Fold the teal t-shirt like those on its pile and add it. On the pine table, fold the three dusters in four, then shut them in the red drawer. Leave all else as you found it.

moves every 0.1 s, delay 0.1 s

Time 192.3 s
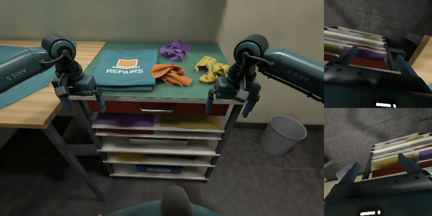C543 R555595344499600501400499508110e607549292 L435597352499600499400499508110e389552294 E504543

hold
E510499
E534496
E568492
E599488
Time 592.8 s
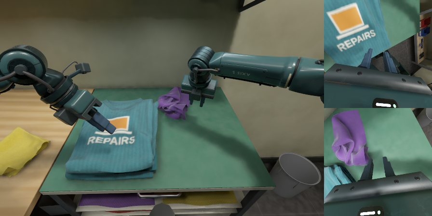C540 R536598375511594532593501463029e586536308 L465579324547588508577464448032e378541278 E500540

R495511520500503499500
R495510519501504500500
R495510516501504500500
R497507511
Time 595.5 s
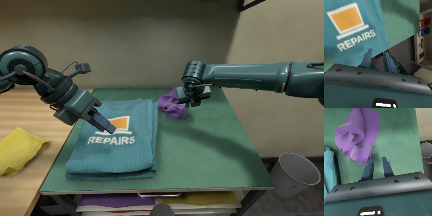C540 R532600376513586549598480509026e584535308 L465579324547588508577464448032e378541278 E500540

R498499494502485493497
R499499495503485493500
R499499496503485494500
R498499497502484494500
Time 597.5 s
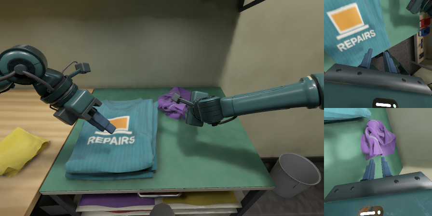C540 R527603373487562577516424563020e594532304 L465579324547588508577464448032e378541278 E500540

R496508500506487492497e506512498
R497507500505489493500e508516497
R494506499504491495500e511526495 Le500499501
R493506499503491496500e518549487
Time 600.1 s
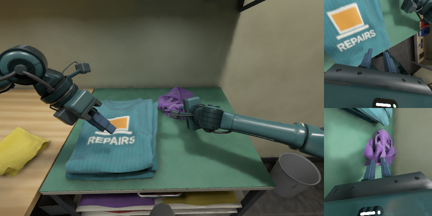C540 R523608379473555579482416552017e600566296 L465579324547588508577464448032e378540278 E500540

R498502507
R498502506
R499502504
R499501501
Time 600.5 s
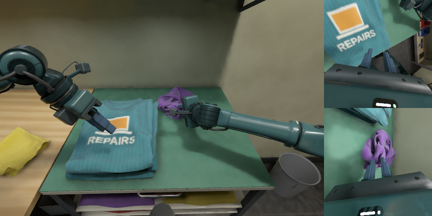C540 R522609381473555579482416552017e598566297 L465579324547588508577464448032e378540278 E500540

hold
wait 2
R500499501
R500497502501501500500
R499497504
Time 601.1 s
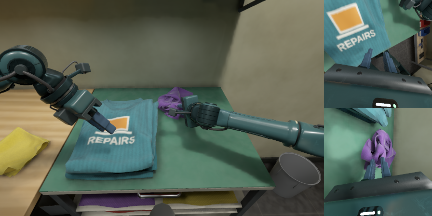C540 R522609382473555579482416552017e597566297 L465579324547588508577464448032e378540278 E500540

R499498505
R500498505
R499499504
R499500503
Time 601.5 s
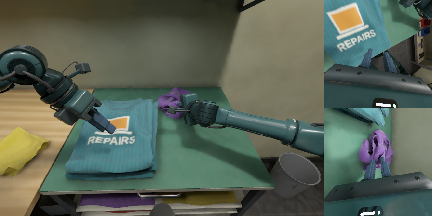C540 R522608384474554580483416551017e596566298 L465579324547588508577464448032e378540278 E500540

hold
hold
hold
R500499500498500499500
R500499501495500499505
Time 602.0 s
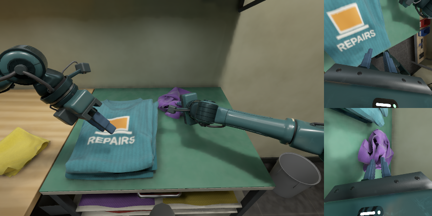C540 R522608384474554580483416551017e596566298 L465579324547588508577464448032e378540278 E500540

R500498502491500497500
R499499502488500496504
R499498502486500495500
R500499501486500495500
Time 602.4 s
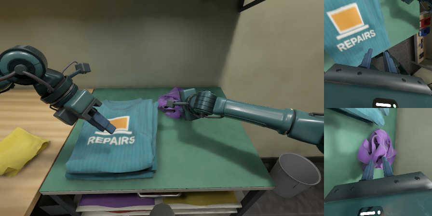C540 R521607385476565573480424561025e593561302 L465579324547588508577464448032e378540278 E500540

R500499501486500495500
R500500501486500495500
R500500501486500496500
R500501501486500496503
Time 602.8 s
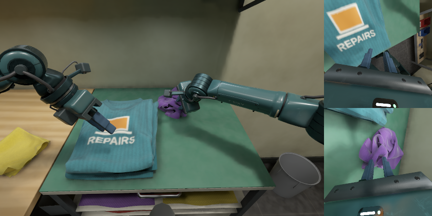C540 R521607386481580556474441576025e587554306 L465579324547588508577464448032e378540278 E500540

R499501501486500495500
R499500501487500495500
R500500501490500496500
R500500500494500498500
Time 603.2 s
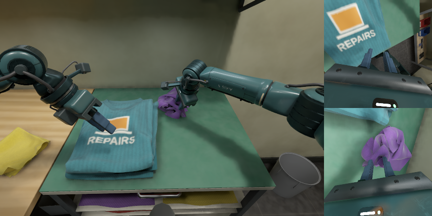C540 R521608386487592538471460587028e577551310 L465579324547588508577464448032e378540278 E500540

R500500500497501499500
hold
hold
hold
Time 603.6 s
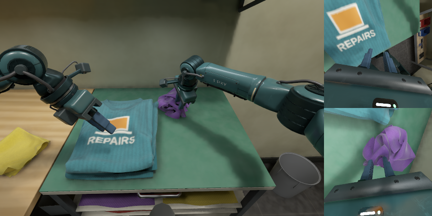C540 R521608386489594532471466589028e574551311 L465579324547588508577464448032e378540278 E500540

hold
hold
R501500501
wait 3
R500500499500500500496
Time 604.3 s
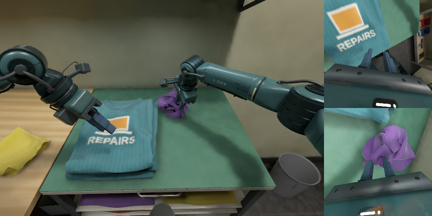C540 R521608386489594532471466589028e574551311 L465579324547588508577464448032e378540278 E500540

R500500499500500500492
R500500499
R500500499500499500496
hold
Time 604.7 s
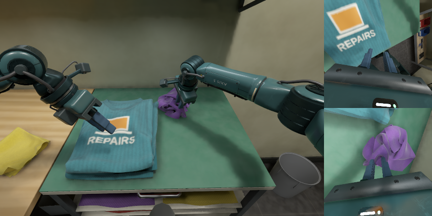C540 R521608386489594532471466589020e574551311 L465579324547588508577464448032e378540278 E500540

R500501499500500500496
hold
R500500499501500500497
R500500499
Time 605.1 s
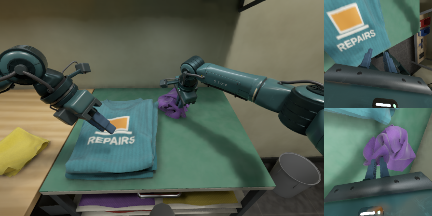C540 R521608386489594532470466589012e574551311 L465579324547588508577464448032e378540278 E500540

R501500499500500500497
R500501499
R500500499
R500500499
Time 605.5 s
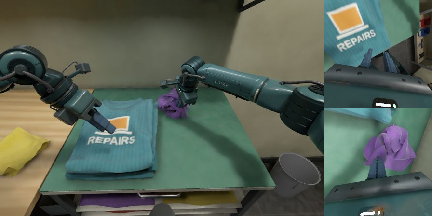C540 R521608385489594533470465589002e575551311 L465579324547588508577464448032e378540278 E500540

R500500499
hold
hold
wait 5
R501497498
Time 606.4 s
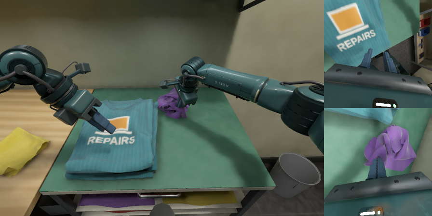C540 R521608385489594533470465589002e575551311 L465579324547588508577464448032e378540278 E500540

R503493495
R505489493
R506487492
R505486491
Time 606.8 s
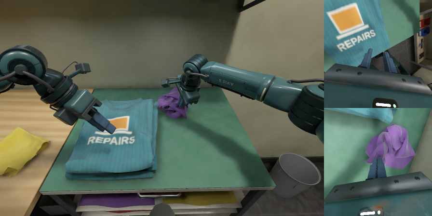C540 R523604382489594533470465589002e578549310 L465579324547588508577464448032e378540278 E500540

R505486491
R505488493e509491498
R503492495e507491498
R501496497e503498499
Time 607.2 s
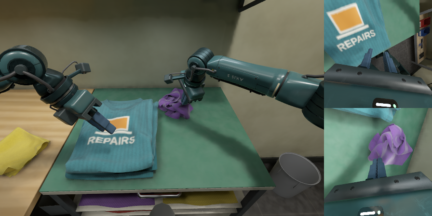C540 R525599379489594533470465589002e583546309 L465579324547588508577464448032e378540278 E500540

R501499499e502500499
hold
hold
hold
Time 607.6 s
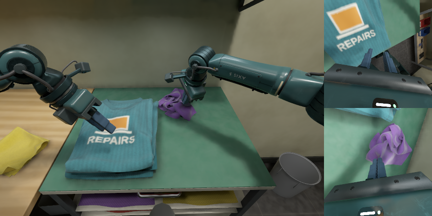C540 R525598378489594533470465589002e584545309 L465579324547588508577464448032e378540278 E500540

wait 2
R502500497499501500500
R505499492498503500500
R510497485498505500500
R514497479497507501500
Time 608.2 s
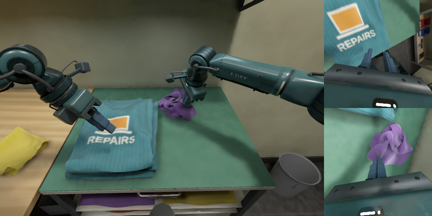C540 R526598377490594532472467590002e585544308 L465579324547588508577464448032e378540278 E500540

R514498476496509501500
R512498475495509500500
R510498475495508500500
R509499475495508501500
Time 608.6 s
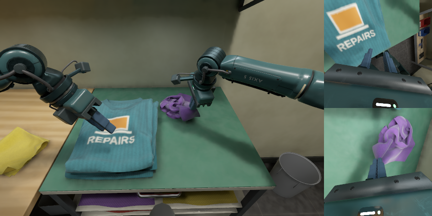C540 R532596367492596528484471594002e593544305 L465579324547588508577464448032e378540278 E500540

R506500474496509501500
R503500471496510501500
R502500469496511500500
R502501467496511500500
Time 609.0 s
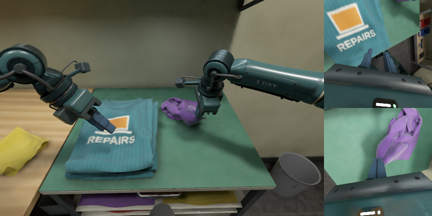C540 R534596355494597523497477597002e599543301 L465579324547588508577464448032e378540278 E500540

R502502466496511501500
R502502468495511501500
R501502473495511501500
R501503480496511501500
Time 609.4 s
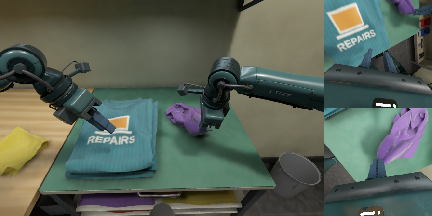C540 R535596340497598518514483597002e604544298 L465579324547588508577464448032e378540278 E500540

R500504489496509500500
R498507497496507500500
R496512502496505500500
R496515504496503499500
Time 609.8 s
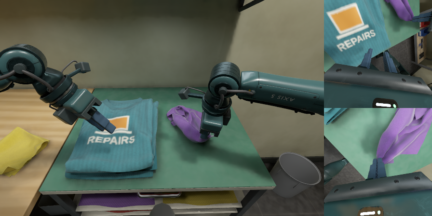C540 R535598334498599512528489595002e604545298 L465579324547588508577464448032e378540278 E500540

R496516504496502499500
R496514504
R497513505499501500500
R497513505
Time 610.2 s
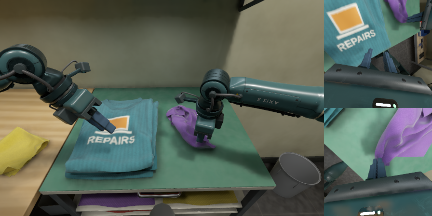C540 R533605336499600507532494595002e600548300 L465579324547588508577464448032e378540278 E500540

R497512505
R498510505
R499508504
R499505503
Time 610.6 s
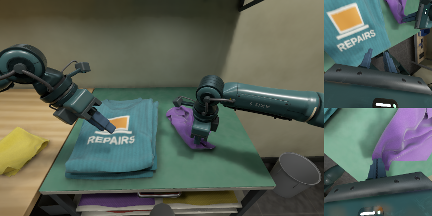C540 R532610338499600506532494595002e598551301 L465579324547588508577464448032e378540278 E500540

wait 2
R500500500
hold
R500500500500500500505
hold
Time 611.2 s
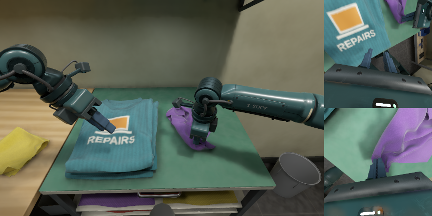C540 R532612339499600506532494594002e598551301 L465579324547588508577464448032e378540278 E500540

R500500500500500500510
R500499500
R500499501501499501509
R500498501
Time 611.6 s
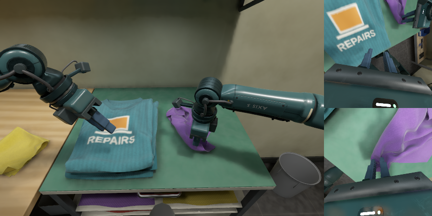C540 R532612339499600506532494595013e598551301 L465579324547588508577464448032e378540278 E500540

R501497500500500500504
R501492502501502500500
R501486504503503501503
R502480505503503501500
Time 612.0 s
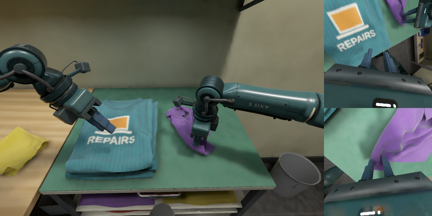C540 R532610340499600508533493594026e598551301 L465579324547588508577464448032e378540278 E500540

R504476507503503501503
R505479509503503501500
R506486510502505501500
R508493513502509503500
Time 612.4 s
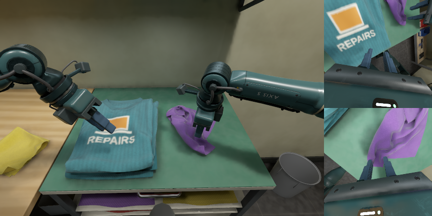C540 R533600343497599513537489592032e600547301 L465579324547588508577464448032e378540278 E500540

R511498515501512505503
R517501518500513506500
R522501522501514506500
R526502526501514506500
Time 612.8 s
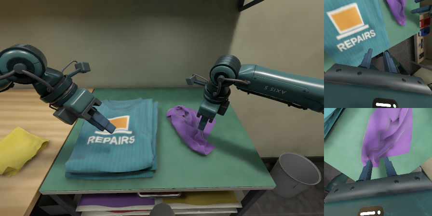C540 R539599349493599515552491585035e603547299 L465579324547588508577464448032e378540278 E500540

R529503528501513506504e509500493
R534505531501514505500
R534506531501513505500
R526505524501509504500
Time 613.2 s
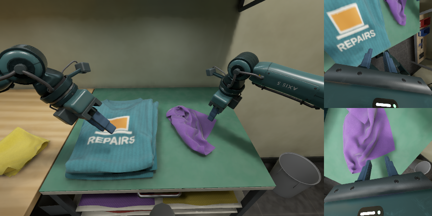C540 R552600362488598518570495571039e607548296 L465579324547588508577464448032e378540278 E500540

R517503515501506502500
R508502507
R502501502
R500500500500500500500
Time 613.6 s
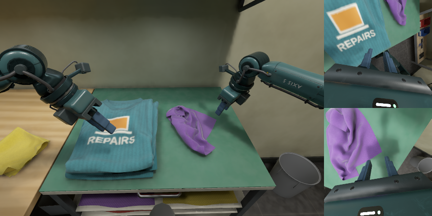C540 R561602369486597520577498563039e607549295 L465579324547588508577464448032e378540278 E500540

hold
R499500500
R499502502499502500500
R499505503498505500500
R499510505497510500500
